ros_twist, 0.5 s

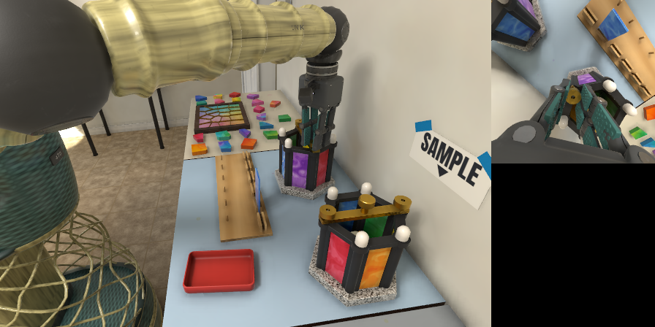R 865 -124 173, 0 -1 -100, -51 86 -1, 22. Camera 650 -689 480, 7 84 -53, 99 -11 -5

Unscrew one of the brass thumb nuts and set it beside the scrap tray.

twist: {linear: {x: 0.000, y: 0.000, z: 0.000}, angular: {x: -0.01, y: -0.01, z: 0.05}}
gripper: {position: 0.034}
